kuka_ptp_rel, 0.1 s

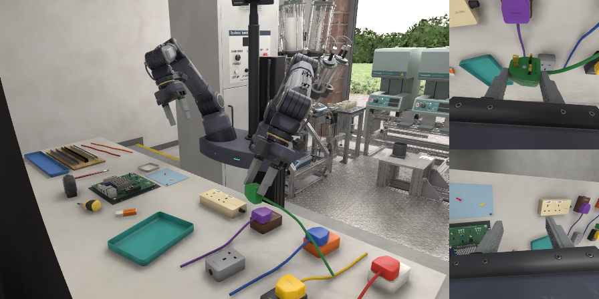R joints -17 41 22 68 -11 74 31, 501 65 243, -4 39 -92, -10 92 39, 68. L joints 32 40 6 52 3 60 -52, 627 489 152, 46 -19 -87, 31 95 -4, 49. Torso joints 452. Camera 1241 934 502, -71 -63 -32, -66 75 -3

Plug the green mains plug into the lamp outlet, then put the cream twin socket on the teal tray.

R: PTP_REL {A1 2.14, A2 1.32, A3 1.52, A4 -1.51, A5 2.24, A6 -0.61, A7 -2.97}
L: PTP_REL {A1 0.86, A2 -1.87, A3 2.34, A4 4.15, A5 1.76, A6 -1.13, A7 -3.29}
L: GRIP(38.8)
